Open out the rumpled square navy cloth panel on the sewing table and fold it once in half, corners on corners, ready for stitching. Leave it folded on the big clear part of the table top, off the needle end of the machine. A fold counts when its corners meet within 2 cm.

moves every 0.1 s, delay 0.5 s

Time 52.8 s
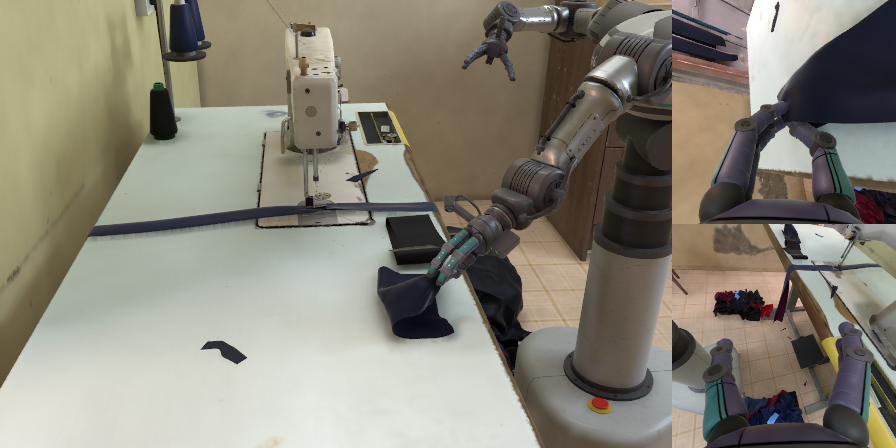C526 R579584606473544414405474517083t500450596i508549597m492549597e640570668 L535604428428544447519587546000t500504597i508498598m492498598e602554480

L500501500496499499500
L500501500493497498500
L501502499490495496500
L501502499487494495500
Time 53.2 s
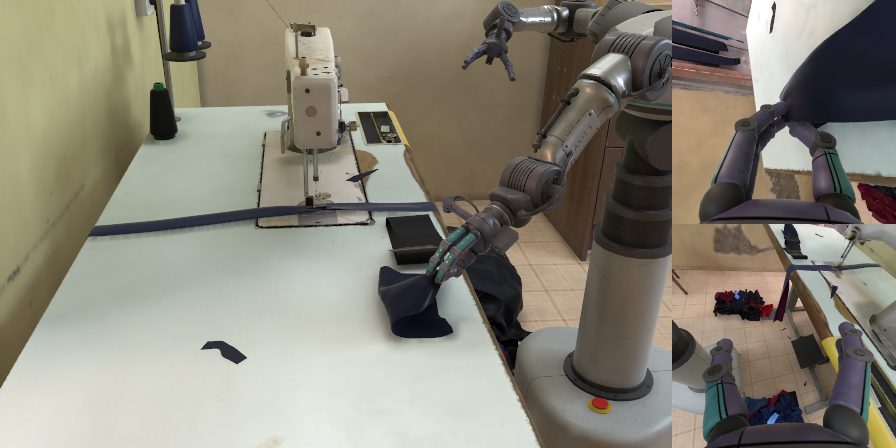C526 R579584606473544414405474517083t500450596i508549597m492549597e640570668 L535603428428544446522588542000t500504597i508498598m492498598e602554480

L501502498486493496500
L501502498486493495500
L502502499486493495500
L502502498489493495500
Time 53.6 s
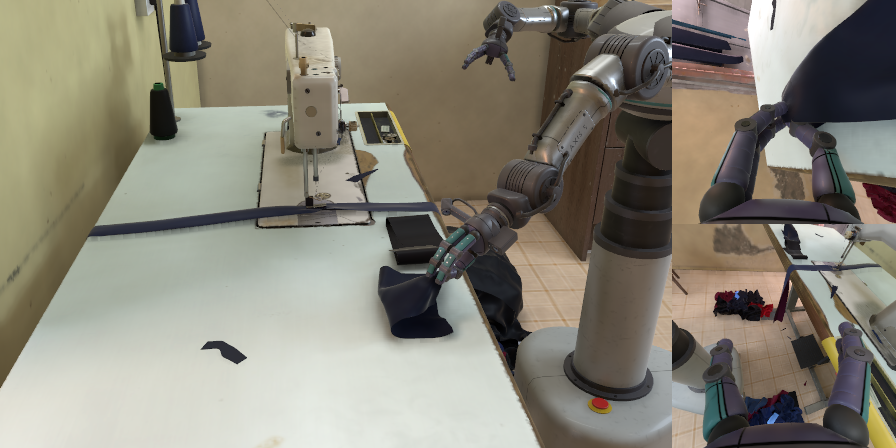C526 R579584606473544414405474517083t500450596i508549597m492549597e640570668 L535604428431541440523590536000t500504597i508498598m492498598e598556486

L501501499493495496500
L503500496494495497500
L502499498494496498500
L496502504494497497500
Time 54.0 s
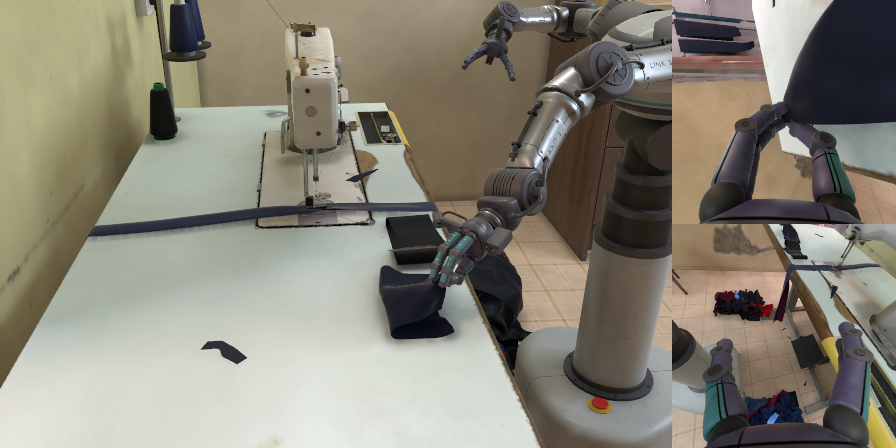C526 R579584606473544414405474517083t500450596i508549597m492549597e640570668 L535605427441533426528594520000t500504597i508498598m492498598e592566497

L497503504492495495500
L500503502491495495500
L500500500493497497500
L500499499
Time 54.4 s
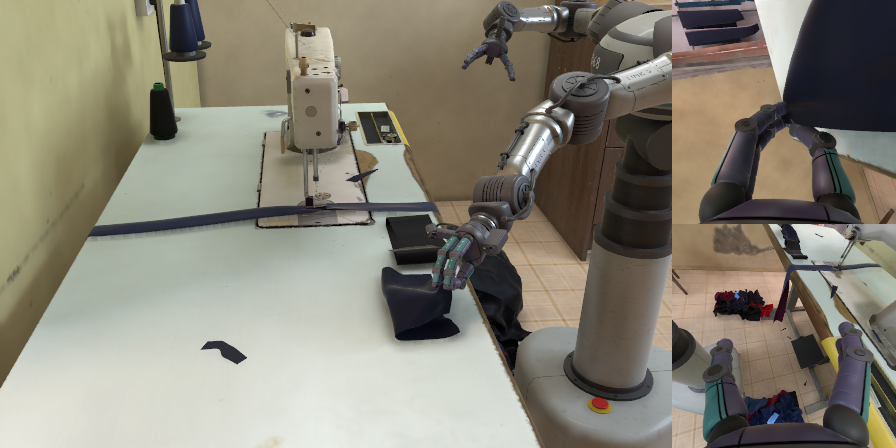C526 R579584606473544414405474517083t500450596i508549597m492549597e640570668 L536606425449528419533594511000t500504597i508498598m492499598e593581502

L500499499499499500500
hold
hold
hold
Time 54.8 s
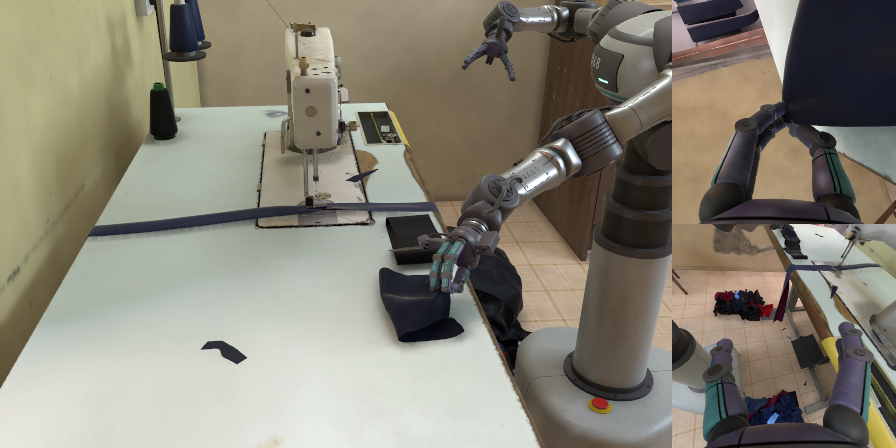C526 R579584606473544414405474517083t500450596i508549597m492549597e640570668 L536607427456521413539592503000t500504597i508498598m492498598e597589498

hold
L499496501498501497500
L498493502496503494500
L497492502495503492500
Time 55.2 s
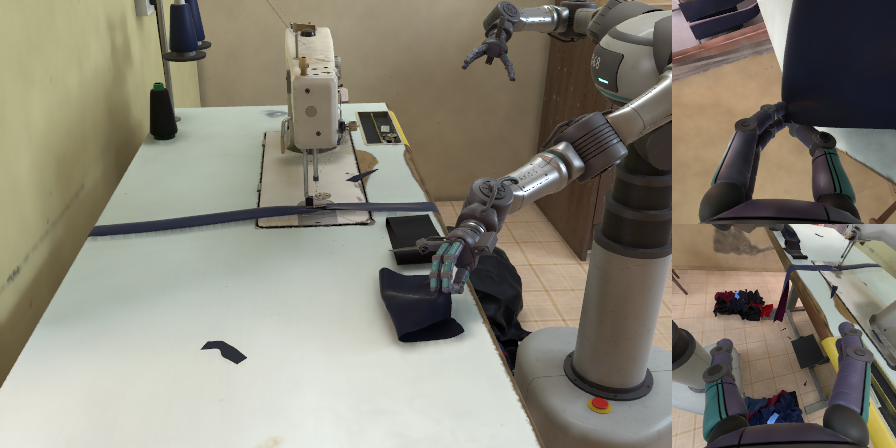C526 R579584606473544414405474517083t500450596i508549597m492549597e640570668 L536607426457521412539592502000t500504597i508498598m492499598e598588497

L498492502495503493500
L499495501497502496500
hold
hold
hold
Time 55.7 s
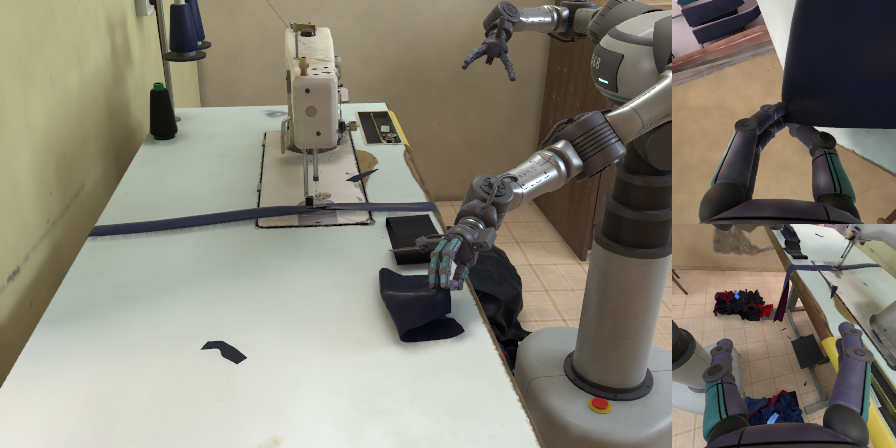C526 R579584606473544414405474517083t500450596i508549597m492549597e640570668 L535605427456520413545589498000t500504597i508498598m492498598e597588499

L501500498
L501502495501500501500
L502504492503501503500
L504505489504502505500
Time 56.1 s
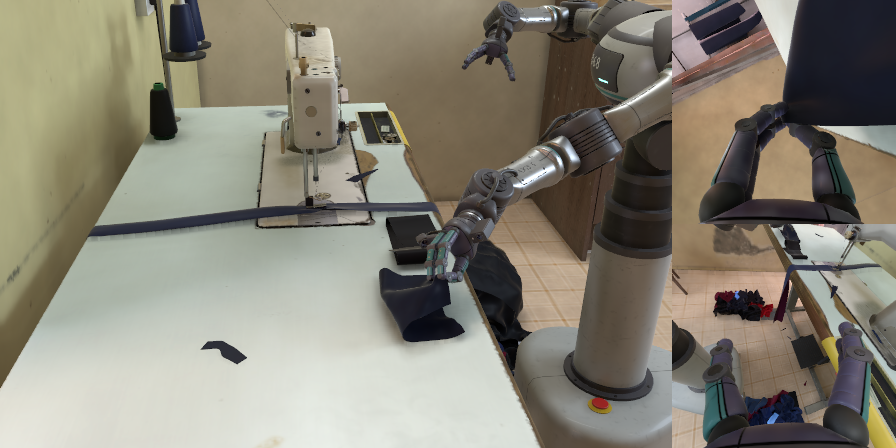C526 R579584606473544414405474517083t500450596i508549597m492549597e640570668 L534603427455519413549587494000t500504597i508498598m492498598e596587500

L504507489507501506500
L503508491509500507500
L502508495509499507500
L501508498509498505500
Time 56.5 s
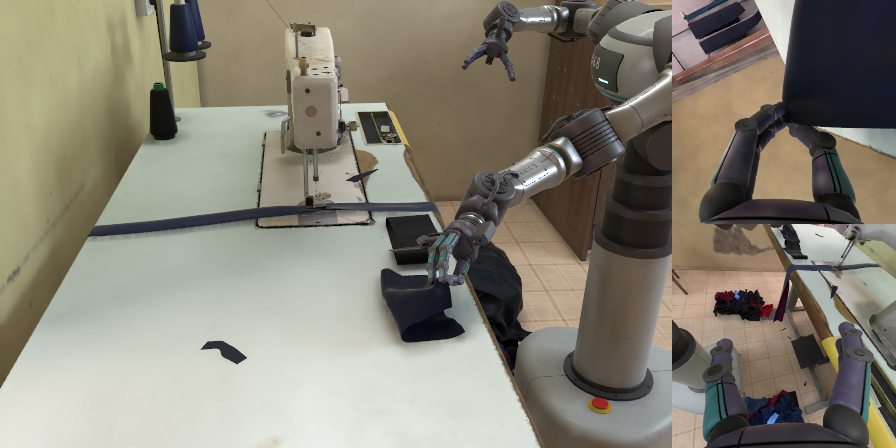C526 R579584606473544414405474517083t500450596i508549597m492549597e640570668 L535604425454520413547588495000t500504597i508498598m492498598e597587498

L501506500507499503500
L500503500504499502500
L500501500
hold
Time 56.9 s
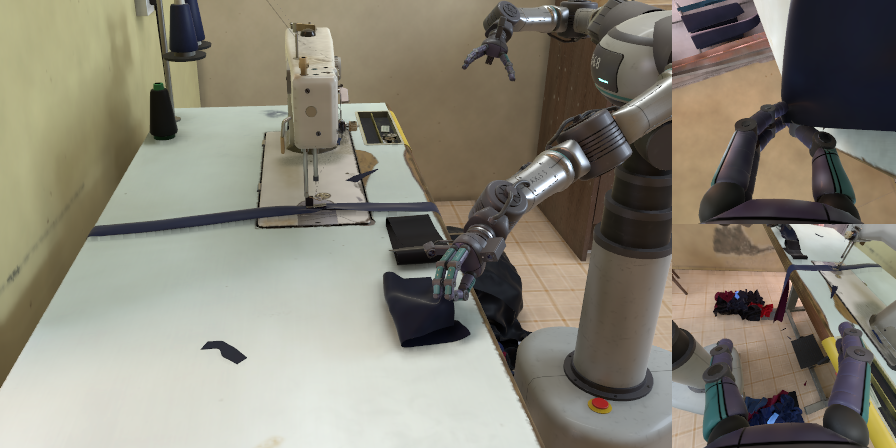C526 R579584606473544414405474517083t500450596i508549597m492549597e640570668 L536608422452525416538592505000t500504597i508498598m492499598e598586494

hold
hold
L501497500498501498500
L502494499496502496500
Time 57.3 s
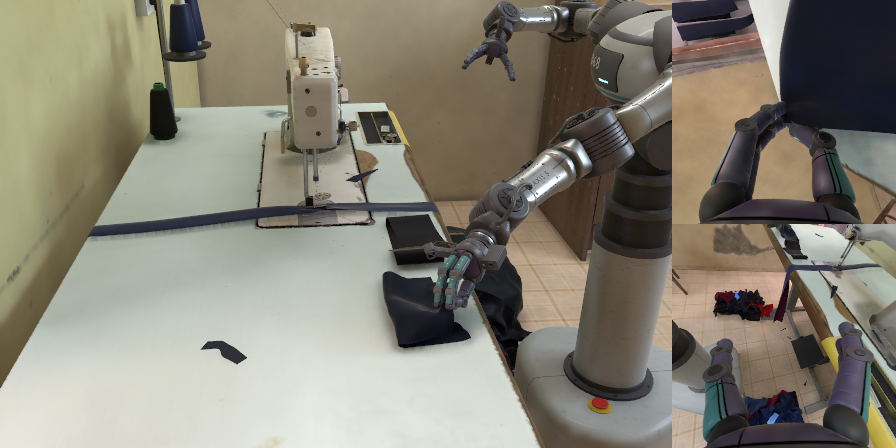C526 R579584606473544414405474517083t500450596i508549597m492549597e640570668 L536610422452529417535593512000t500504597i508498598m492499598e598585492

L504493496494502494500
L505494494492502494500
L505496493494502495500
L504498494496502497500
hold
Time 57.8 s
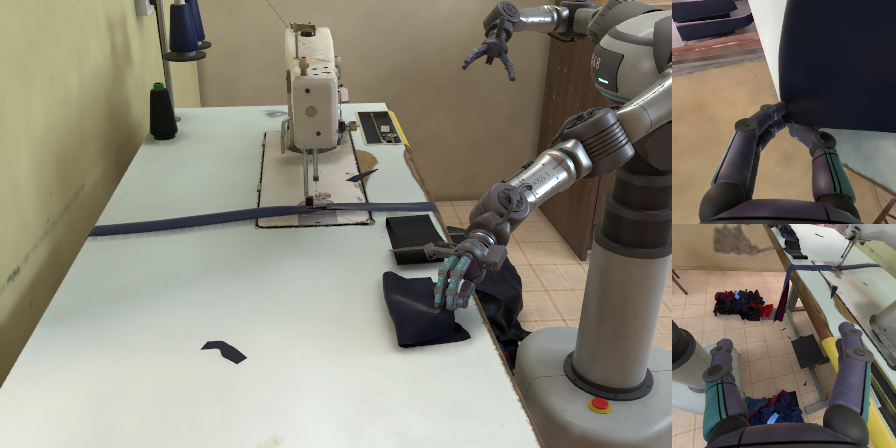C526 R579584606473544414405474517083t500450596i508549597m492549597e640570668 L537609422452528417537592510000t500504597i508498598m492499598e597585494

hold
hold
L500501500501500500500
L500502500
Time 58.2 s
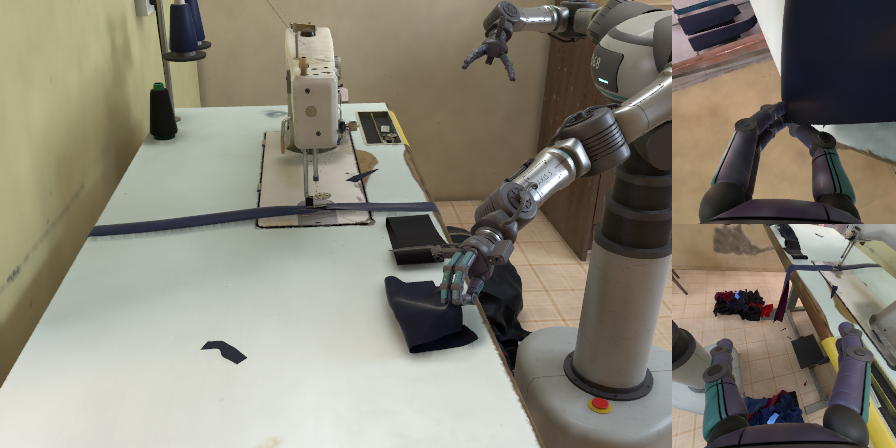C526 R579584606473544414405474517083t500450596i508549597m492549597e640570668 L539607419451525416544590501000t500504597i508498598m492499598e598585494

L499504501503499501500
L499506502504498502500
L497506504505498503500
L496505507507499503500
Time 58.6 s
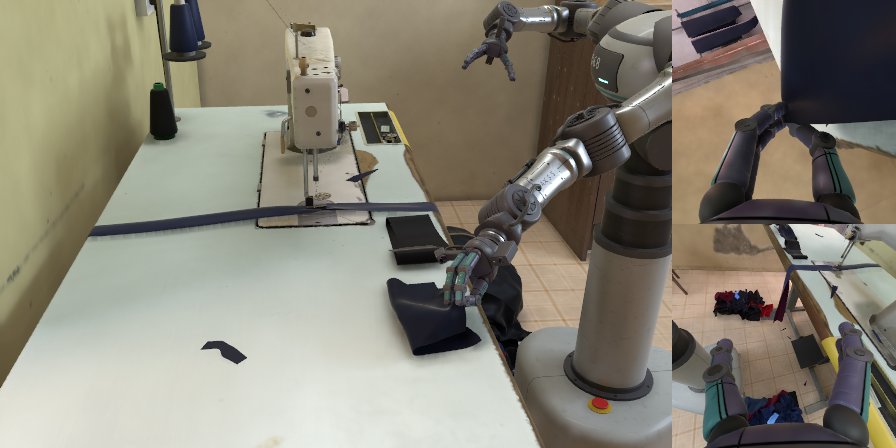C526 R579584606473544414405474517083t500450596i508549597m492549597e640570668 L539607419451525416545589500000t500504597i508498598m492499598e598585494

L495505507508499503500
L496506507509498503500
L497506506510498503500
L497506506509498502500
